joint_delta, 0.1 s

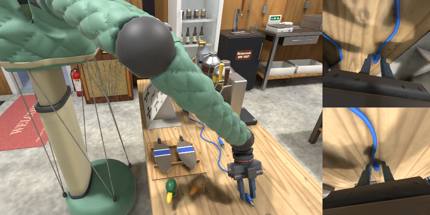R joints 74 58 -122 79 -125 59 -49, 719 -682 17, 5 -50 -87, 100 10 0, 30. L joints 63 10 -105 80 -110 92 -2, 643 -61 19, -17 39 -91, -98 -19 10, 25. Torso joints 943. Base. Camera 363 -1093 664, 10 85 -51, 99 -13 -2

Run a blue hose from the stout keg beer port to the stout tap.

R499500500500499499501500 B500500500
